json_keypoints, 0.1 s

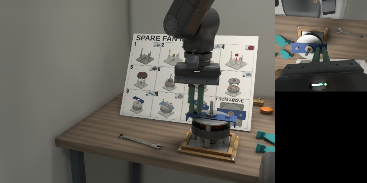R 305 298 102, 0 1 -100, -14 99 1, 9. Base. Camera -423 157 383, 88 37 -30, 38 -92 -2
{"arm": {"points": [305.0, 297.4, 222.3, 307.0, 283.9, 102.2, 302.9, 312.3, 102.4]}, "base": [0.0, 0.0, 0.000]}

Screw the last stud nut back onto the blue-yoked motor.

{"arm": {"points": [305.2, 297.3, 221.8, 302.7, 288.2, 101.8, 308.2, 307.5, 101.9]}}
